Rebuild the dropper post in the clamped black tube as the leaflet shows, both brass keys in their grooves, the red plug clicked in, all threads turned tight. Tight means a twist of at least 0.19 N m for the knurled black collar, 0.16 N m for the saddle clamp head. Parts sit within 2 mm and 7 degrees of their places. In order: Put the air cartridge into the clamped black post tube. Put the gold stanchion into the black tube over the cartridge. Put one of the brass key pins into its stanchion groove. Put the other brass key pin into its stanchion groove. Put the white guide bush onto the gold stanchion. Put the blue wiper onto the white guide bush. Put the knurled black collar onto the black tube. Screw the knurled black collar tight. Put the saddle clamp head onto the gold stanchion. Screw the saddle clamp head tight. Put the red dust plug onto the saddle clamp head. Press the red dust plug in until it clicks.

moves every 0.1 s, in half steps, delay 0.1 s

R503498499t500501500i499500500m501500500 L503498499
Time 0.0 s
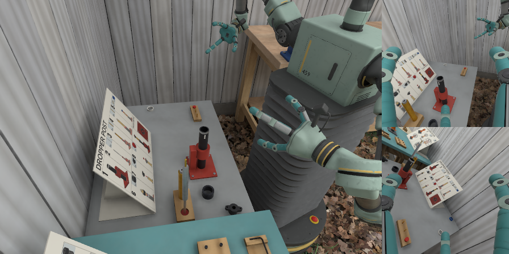C541 R535611524446507416417480552142t500418647i571541647m429541647e562538562 L555603376444507583574461554142t500582647i571459647m429459647e633651338

R503490499t500509500i492496500m508496500
R503478499t500512500i490494500m510494500
R503474499t500511500i491494500m509494500
Rt500508499i491495499m509495499
Rt500506500i491495500m509495500
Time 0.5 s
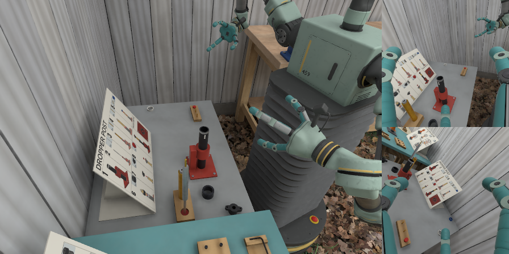C541 R535609524446507416417480552124t500430647i561535647m439535647e562536561 L554603376444507583574461554142t500582647i571459647m429459647e633651338

Rt500505500i491495500m509495500
Rt500506500i490494500m510494500
Rt500507500i490494500m510494500
Rt500508500i490494500m510494500
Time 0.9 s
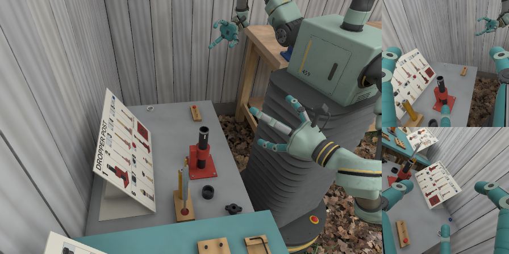C541 R535608524446507416417480552105t500436647i551530647m449530647e562535561 L555603376444507583574461554142t500582647i571459647m429459647e633651338

Rt500508500i490494500m510494500
R506494499t500508500i490494500m510494500
Rt500508500i490494500m510494500
Rt500509500i489494500m511494500
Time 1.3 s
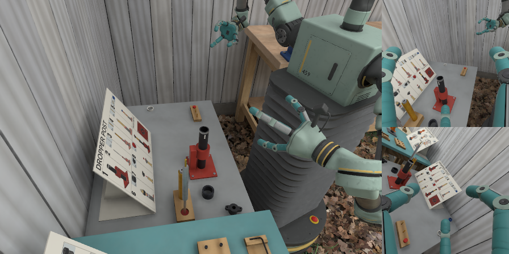C541 R535608524446507416417480552077t500448647i538522647m462522647e562535561 L555603376444507583574461554142t500582647i571459647m429459647e633651338

Rt500512500i489494500m511494500
Rt500512500i495497500m505497500
Rt500512500i496498500m504498500
Rt500506500
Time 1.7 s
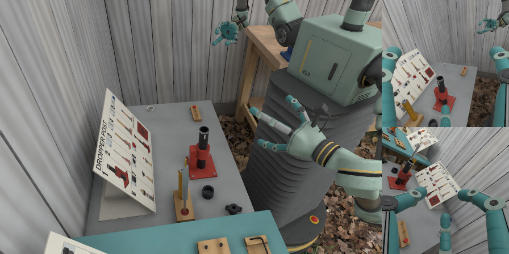C541 R535608524446507416417480552053t500459647i527516647m473516647e563535561 L555603376444507583574461554142t500582647i571459647m429459647e633651338

Rt500506498i489493496m511493496
Rt500505500i499499500m501499500 B500501501
Rt500507498i493496497m507496497 B503510506
Rt500513496i487493494m513493494 B506525515
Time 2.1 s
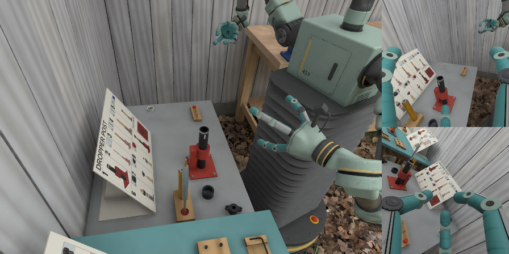C541 R535608524446507416417480552034t500470646i520511645m480511645e563535560 L555603376444507582574461554142t500582647i571459647m429459647e633651338

Rt500500501i504502501m496502501 B510540525
B512551532
B513556535
B512553533
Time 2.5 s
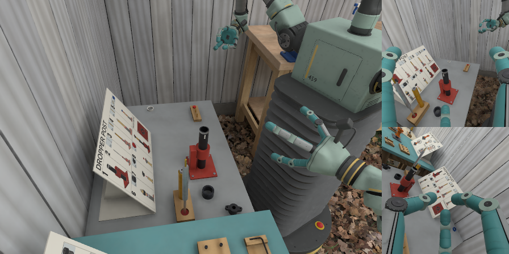C541 R534608509450507414414480548026t500476645i517510644m483510644e560534541 L561603363440507580572461558142t500582647i571459647m429459647e644651324

B510543527
R500502517 B507527517
hold
hold
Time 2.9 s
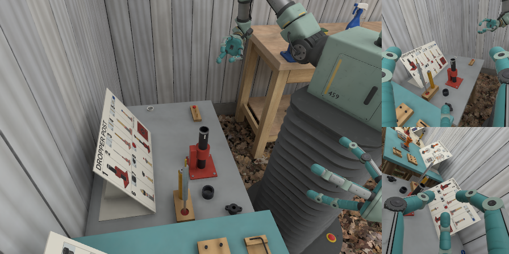C541 R536607478458508410411479540039t500472647i524514646m476514646e558535518 L575604333433506574567460563142t500582647i571459647m429459647e658651307

hold
hold
hold
hold
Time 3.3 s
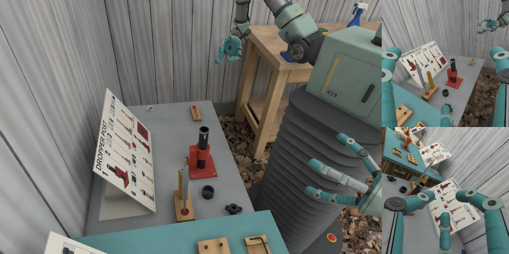C541 R535608479458507409410480540039t500472647i524514646m476514646e558535518 L575603336433508574566461564142t500582647i571459647m429459647e658651307

hold
hold
hold
hold
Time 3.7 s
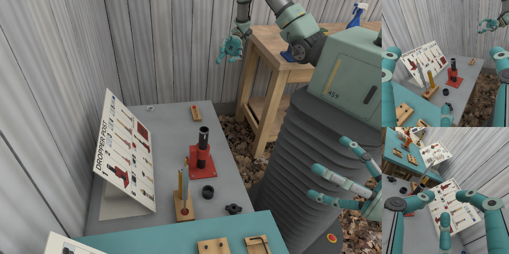C541 R535608477458507409411480540039t500472647i524514646m476514646e558535518 L575603334433507574566460564142t500582647i571459647m429459647e658651307

hold
hold
hold
hold
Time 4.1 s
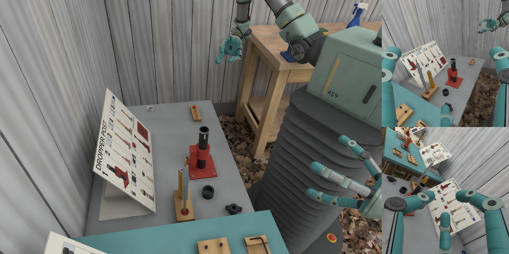C541 R535608478458507409411480540039t500472647i524514646m476514646e558535518 L575603334433507574566461564142t500582647i571459647m429459647e658651307

R507498497499498502500
R513498492496494502500
R522498486492488504500
R530496477488482507500e510518524
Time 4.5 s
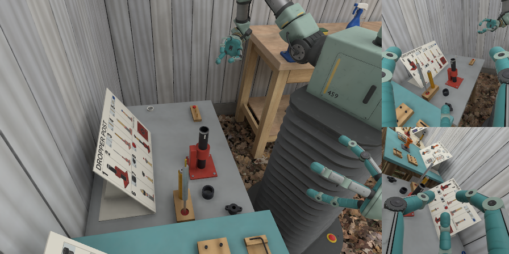C541 R536608478459506409410480539039t500472647i524514646m476514646e558535518 L575603334433507574566461564142t500582647i571459647m429459647e658651307

R538496473486476510500e514524533
R547496466482470512500e516532540
R555496462480466515500e519538544
R564496459479460520500e519546547
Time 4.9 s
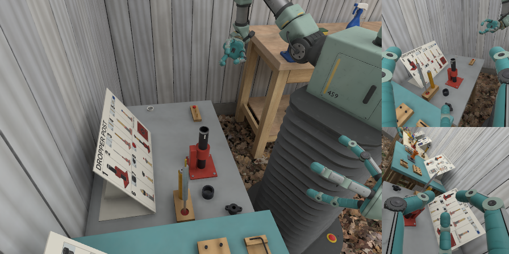C541 R541607474469498405407478530039t500472647i524514646m476514646e560539523 L575603334433507574566461564142t500582647i571459647m429459647e658651307

R571496456478456526500e518556548
R579498455475450534500e514564551
R584502455473446540500e511576551
R590506457471442546500e509584547
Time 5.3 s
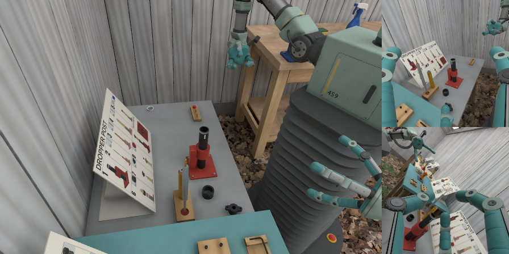C541 R552607467493484402406469512039t500472647i524514646m476514646e563547531 L575603334433507574566461564142t500582647i571459647m429459647e658651307

R590512460471440553500e502590540
R589522461472438563500e496598534
R585532463471438572500e488604525
R575544464469440581500e480604518
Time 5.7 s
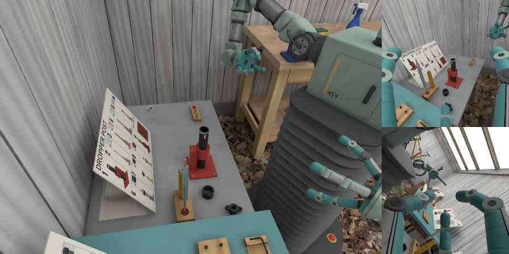C541 R567608460530472409417444490039t500472647i524514646m476514646e564560538 L575603334433507574566461564142t500582647i571459647m429459647e658651307

R563556463469442588500e473604508
R544566460469444595500e461604493
R525574452468448601500e452598482
R504578445464452606500e442588468
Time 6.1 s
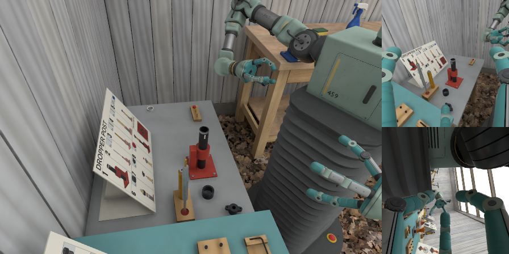C541 R579617455569481430457412482039t500472647i524514646m476514646e560577540 L575603334433507574566461564142t500582647i571459647m429459647e658651307

R487576438462454610500
R474572442463452608500
R469568453467448603500e435552446
R467566470474444596500e437536443
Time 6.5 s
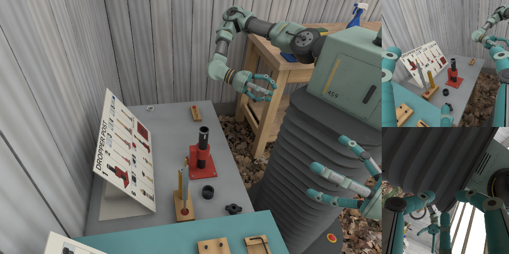C541 R579630447586516452517401497039t500472647i524514646m476514646e551590534 L575603334433507574566461564142t500582647i571459647m429459647e658651307

R464562485484444588500e443522445
R454558493489446584500e448510448
R443550495496448582500e449500446
R428542492497452580500e453492449
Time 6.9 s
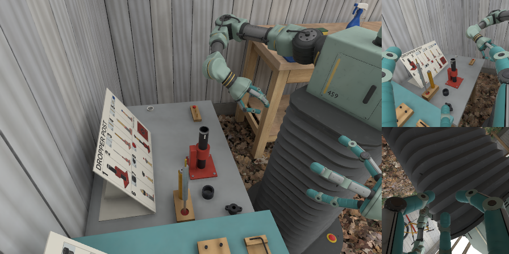C541 R572642443580554474559422521039t500472647i524514646m476514646e542595526 L575603334433507574566461564142t500582647i571459647m429459647e658651307

R417530487498456578500e453484444
R409520482499462577500
R406506475498466574500
R404494471499470572500
